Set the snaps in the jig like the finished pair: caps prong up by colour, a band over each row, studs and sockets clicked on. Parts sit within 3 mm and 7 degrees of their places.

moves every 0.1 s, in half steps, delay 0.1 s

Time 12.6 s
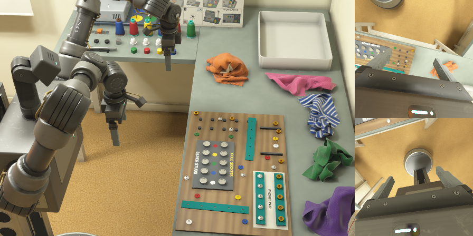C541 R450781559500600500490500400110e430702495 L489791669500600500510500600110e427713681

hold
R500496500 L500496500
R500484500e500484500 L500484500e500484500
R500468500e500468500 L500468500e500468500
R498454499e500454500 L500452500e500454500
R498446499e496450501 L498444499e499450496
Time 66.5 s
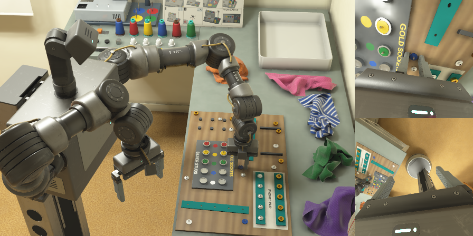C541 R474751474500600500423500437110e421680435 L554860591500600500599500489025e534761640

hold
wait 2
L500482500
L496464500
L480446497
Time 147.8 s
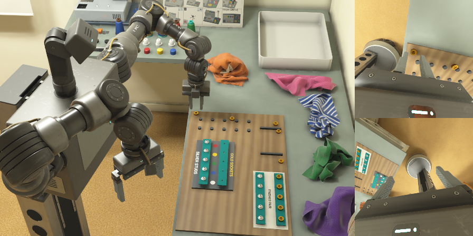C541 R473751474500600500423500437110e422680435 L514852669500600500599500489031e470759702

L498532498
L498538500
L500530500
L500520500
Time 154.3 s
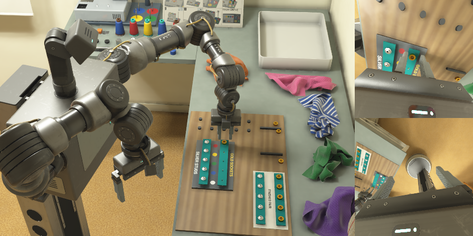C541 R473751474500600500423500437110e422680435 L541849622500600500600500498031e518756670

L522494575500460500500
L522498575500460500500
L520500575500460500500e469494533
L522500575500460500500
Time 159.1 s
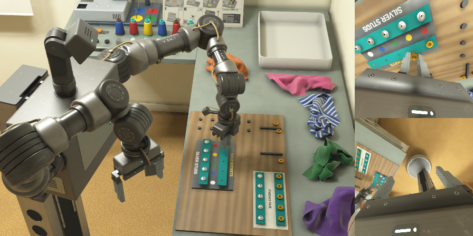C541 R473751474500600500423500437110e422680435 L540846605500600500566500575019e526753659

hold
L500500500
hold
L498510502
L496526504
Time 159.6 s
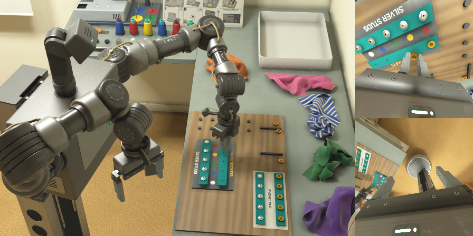C541 R473751474500600500423500437110e422680435 L540847605500600500566500575019e526754658

L494532506
L496526504
L500516500
L500510500
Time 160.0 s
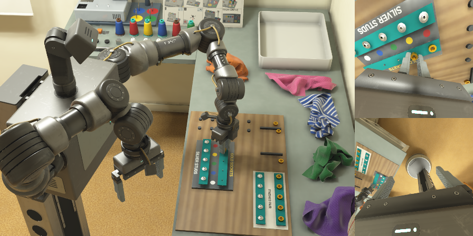C541 R474751474500600500423500437110e422680435 L539852605500600500566500575019e526756658

L500508500
L500506500
hold
hold
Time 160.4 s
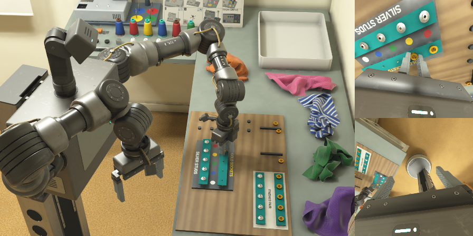C541 R473751474500600500423500437110e422680435 L539854605500600500566500575019e526758658

hold
L500500500500500500510
L500500500500500500509
hold
hold
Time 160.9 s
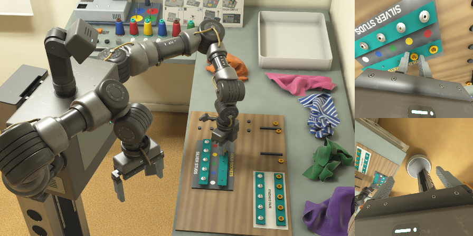C541 R473751474500600500423500437110e422680435 L539854605500600500566500575028e526758658

L500492502
L504478504
L518468515500504500504
L541470533500510500500
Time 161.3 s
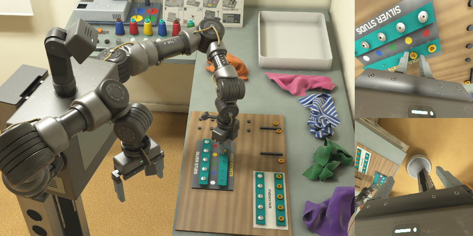C541 R474751474500600500423500437110e422680435 L540851606500600500566500575028e526757658

L563482552500520500500
L578492562500530500500e490482516
L584498566500538500500
L586498568500540500500
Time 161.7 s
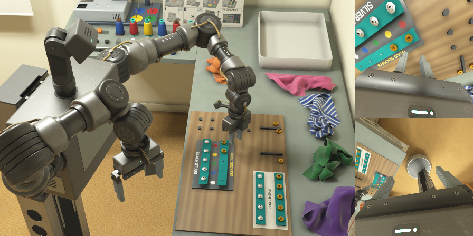C541 R473751474500600500423500437110e422680435 L552848616500600500577500564032e523754662

L584498566500540498500
L586500568502540498500
L586500566502540498500
L586500566500540498500
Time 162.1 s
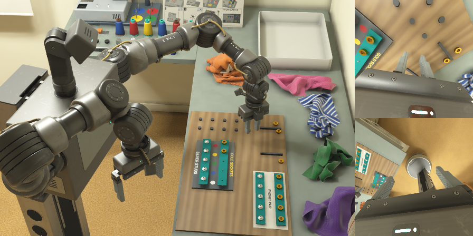C541 R473751474500600500423500437110e422680435 L569848630500600500591500540032e524752662

L586502568500540500500
L584504568502540500500
L578506560502540498500
L567512552500540498500
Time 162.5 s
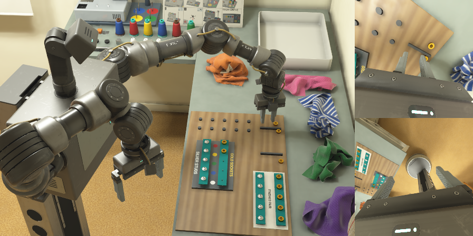C541 R473751474500600500423500437110e422680435 L586848643499600500599501514032e529754652

L547516537500536498500
L531520523502530498500
L516516510502520498500
hold
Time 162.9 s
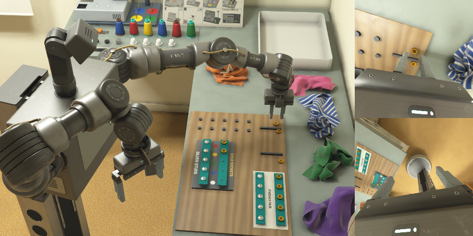C541 R474751474500600500423500437110e422680435 L595851650500600500600500491032e535762637

L502502500500502500500
hold
hold
hold
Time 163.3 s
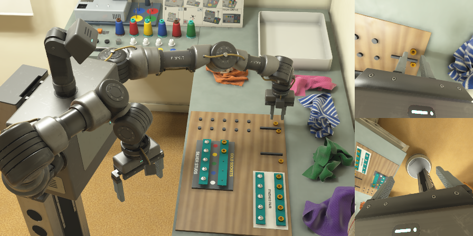C541 R473751474500600500423500437110e422680435 L596852650500600500599500489032e535764635

L496518500
L496534500
L496538500
L500530500
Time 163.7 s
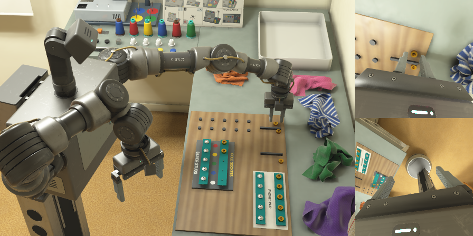C541 R473751474500600500423500437110e422680435 L595856650500600500599500489032e535766635

L500520500
L500512500
hold
L500502500
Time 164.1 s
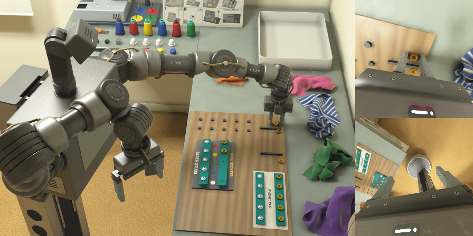C541 R474751474500600500423500437110e422680435 L595860650500600500599500489032e535770633

hold
L500500500500500500483
hold
hold
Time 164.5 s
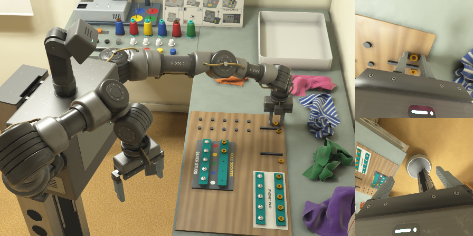C541 R474751474500600500423500437110e422680435 L595860650500600500599500489026e535771633

hold
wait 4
L500482500
L498462498
L488440490
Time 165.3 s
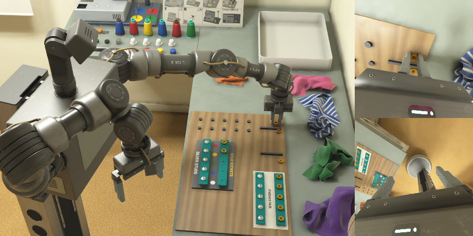C541 R474751474500600500423500437110e422680435 L595858650500600500599500489019e535770633

L471434475
L449442453
L432458434
L422478424
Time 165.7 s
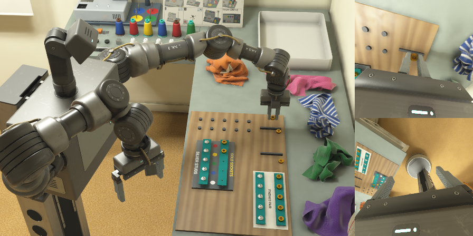C541 R473751474500600500423500437110e422680435 L588847644501600500599500489019e532756646

L418492418
L418502416
L418502418
L416502418
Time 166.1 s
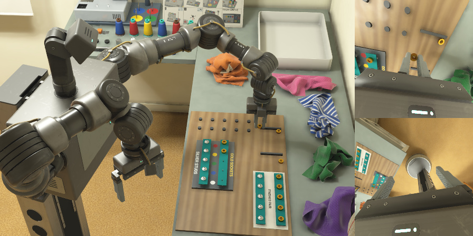C541 R473751474500600500423500437110e422680435 L573845628501600500599499489019e526752658

L414502418
L414502418
L416504420
L416504420e515502472
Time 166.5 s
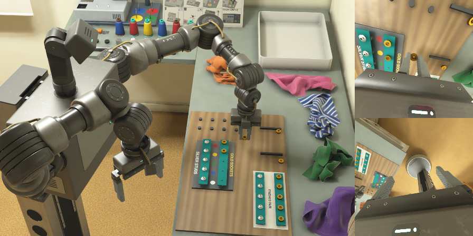C541 R473751474500600500423500437110e422680435 L557844612501600500599499489019e525753659

Re500500500 L420504422e521492461
L430504430e523490459
L440506442
L457510459
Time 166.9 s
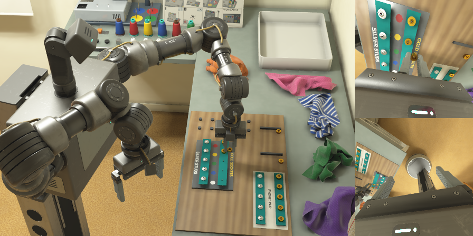C541 R473751474500600500423500437110e422679435 L542845598501600500599499489019e529752652

L475510475
L490506490
hold
hold
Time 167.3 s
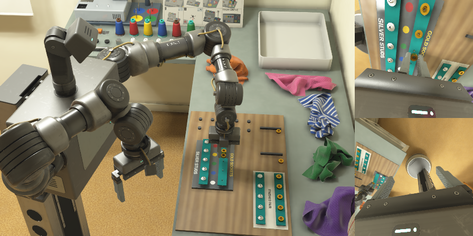C541 R474751474500600500423500437110e422679434 L537847593500600500599500489019e531753648

L500500500
hold
L500510502
L500526506
L500532508
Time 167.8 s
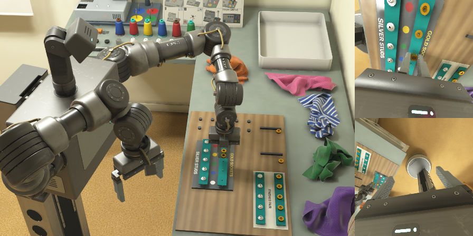C541 R473751474500600500423500437110e422679434 L537847593500600500599500489019e531754648

L502526506
L500516502
L500510500
L500508500
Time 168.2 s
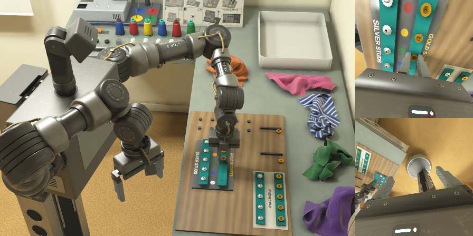C541 R474751474500600500423500437110e422679434 L537853594500600500599500489019e531757648

L500506500
L500504500
L500502500
hold
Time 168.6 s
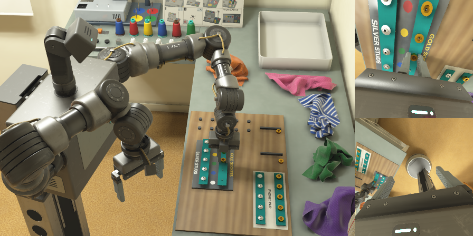C541 R473751474500600500423500437110e422679434 L537854594500600500599500489019e531758648

hold
L500500500500500500510
L500500500500500500509
hold
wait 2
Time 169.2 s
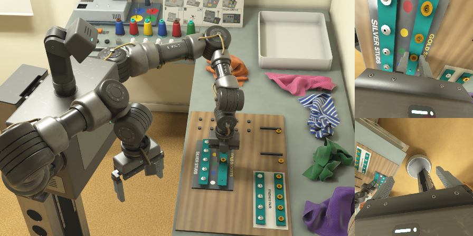C541 R473751474500600500423500437110e422679434 L537854594500600500599500489028e531758648

hold
L500492502
L504476504
L520468515500500500504
L543470531
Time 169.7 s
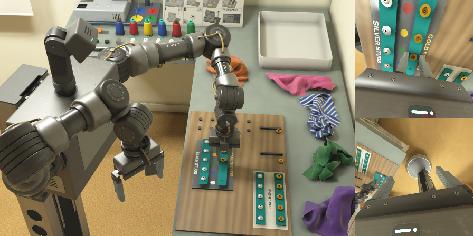C541 R474751474500600500423500437110e422679434 L538851595500600500599500489028e531757649

L567482548500498500500
L582490560500496500500
L590496565500496500500e491488520
L590498567500496500500
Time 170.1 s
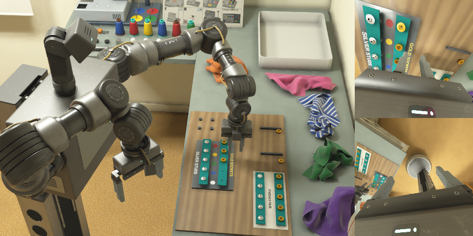C541 R473751474500600500423500437110e422679434 L551848604500600500600500491032e528754654

L588500565
L590500565500496498500
L590500565502496498500
L588500565502496498500
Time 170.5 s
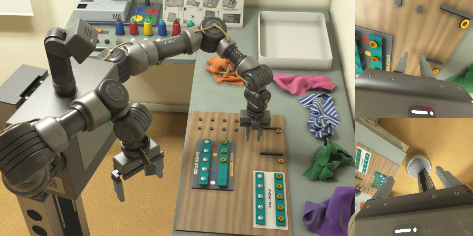C541 R473751474500600500423500437110e422679435 L569848617500600499600500493032e528753655

L590500567
L588504565500496500500
L582508560
L571514550502496500500
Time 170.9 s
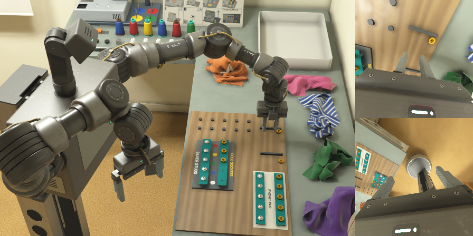C541 R473751474500600500423500437110e422679435 L587848630499600499600501496032e531755647

L553516536502496498500e522536419
L531518521
L516514510
L506508504
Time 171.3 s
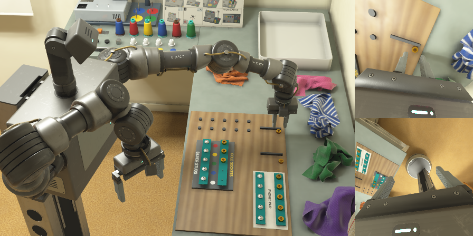C541 R474751474500600500423500437110e422680435 L596851637500600500600500498032e536762632

hold
hold
hold
L498518500
L496536500
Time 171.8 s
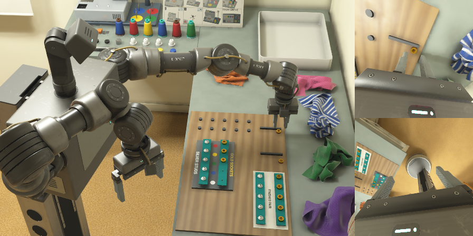C541 R474751474500600500423500437110e422680435 L597852637500600500600500497032e536764629

L496540500
L500530500
L500518498
L500512500
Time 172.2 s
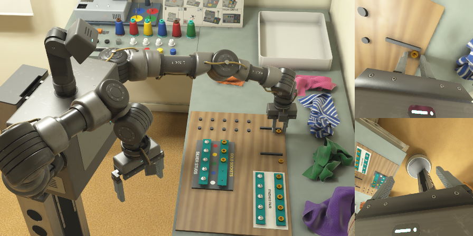C541 R474751474500600500423500437110e422680435 L596858637500600500600500497032e536769627

L500506500
hold
hold
L500500500500500500483
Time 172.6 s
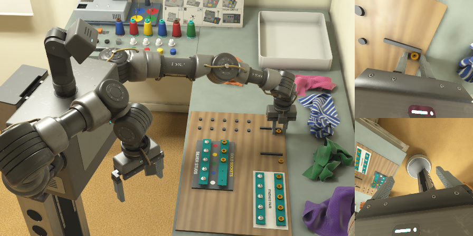C541 R474751474500600500423500437110e422680435 L596860637500600500600500498032e536770626

hold
hold
hold
hold
hold
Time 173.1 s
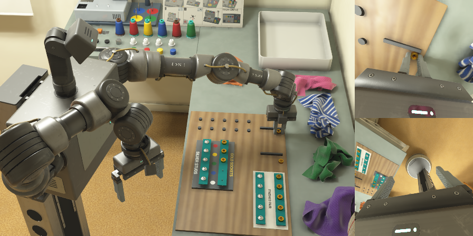C541 R473751474500600500423500437110e422680435 L596860637500600500600500498019e536770626

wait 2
L500480500
L498460498
L486438488
L471432473
L451442455
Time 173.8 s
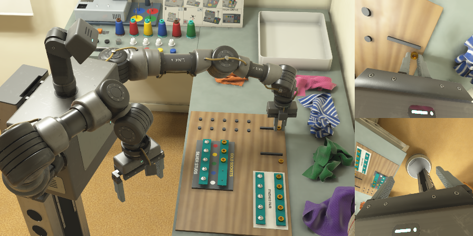C541 R474751474500600500423500437110e422680435 L595854636500600500600500498019e536764631

L432462438
L420482426e476474565
L416492420e483484544
L414500416
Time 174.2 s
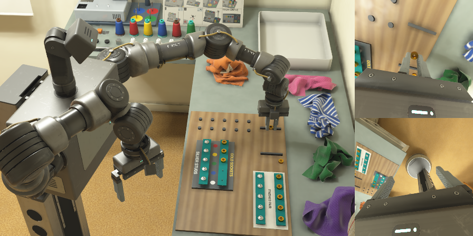C541 R473751474500600500423500437110e422680435 L584845625501600501600499498019e531754648

L414502418e496494512
L414502418e502486498
L412502417e506492490
L412502417e511498482
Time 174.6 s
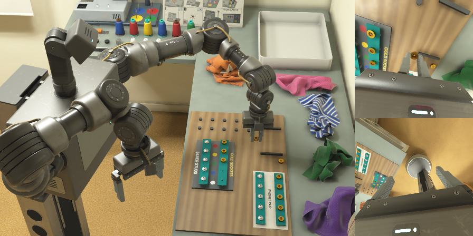C541 R474751474500600500423500437110e422680435 L567845609501600500600499498019e530752651

L412502419e513504474
L414502418e517506462
L416504420e519498451
L424504428e520488443
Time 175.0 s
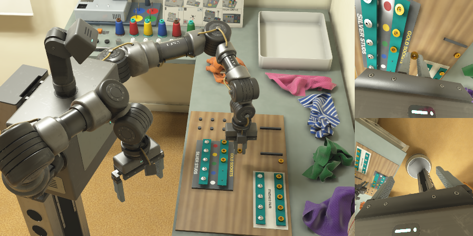C541 R473751474500600500423500437110e422680435 L550845593501600500600499498019e532752646

L438506442e517486450
L455508459
L473510473
L486508488
